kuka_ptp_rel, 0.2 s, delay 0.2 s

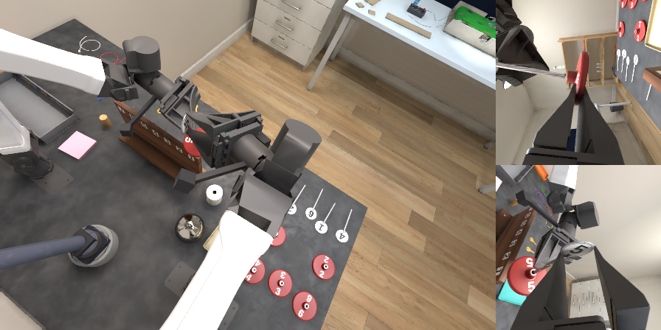R joints 3 -25 115 29 22 77, 285 -112 349, 27 94 -18, 28 10 95, 39. L joints 33 10 117 -31 31 67, 322 -71 236, -5 -100 -5, 30 4 -95, 8. Camera 109 -286 695, 44 12 -89, 54 -82 15

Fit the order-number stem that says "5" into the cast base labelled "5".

R: PTP_REL {A1 0.01, A2 -0.01, A3 0.70, A4 -0.81, A5 -0.16, A6 0.11}
R: GRIP(28.5)
L: GRIP(0.0)
